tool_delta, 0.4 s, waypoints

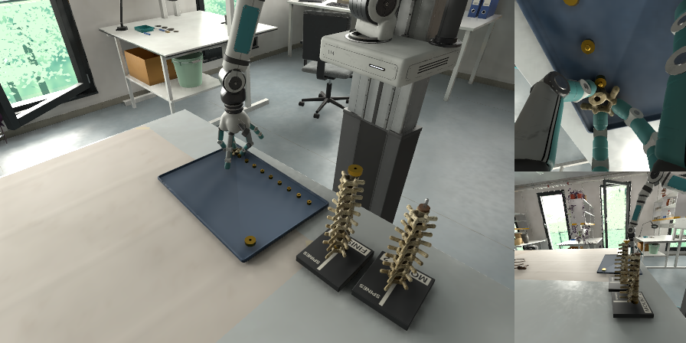R -83 605 967, 0 100 0, -86 0 51, 27, tips 0 -21 146, 104 -34 137, 13 18 146, -12 17 146, -107 -35 134. Base. Camera 626, -1 59 81, 100 2 0

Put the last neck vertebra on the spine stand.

R500500495500500500485t500508496i493503505m495494496r504493497l509503507 B500500500
